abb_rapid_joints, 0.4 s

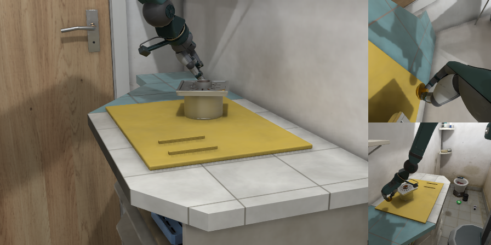R joints -39 85 68 -21 -44, 603 417 927, 49 -14 -86, 31 95 2, 2, tips 15 34 124, 16 58 125, 6 44 65. Torso joints 936. Base. Camera 276 -839 1186, 21 94 -28, 98 -22 -1
MoveAbsJ [-38.5,84.9,68.3,-21.0,-43.6], vmax, fine, tool0;
g_MoveTo 1.5;
Set_thumb [15.1,34.4,124.2];
Set_index [15.8,58.0,125.4];
Set_middle [6.4,43.9,64.5];
Set_torso [935.6];
Set_base [0.0,0.0,0.0];

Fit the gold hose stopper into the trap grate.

MoveAbsJ [-34.3,71.0,90.4,-28.9,-43.6], vmax, fine, tool0;
g_MoveTo 0.0;
Set_thumb [17.0,46.8,119.8];
Set_index [18.2,46.5,121.1];
Set_middle [6.3,44.8,63.5];
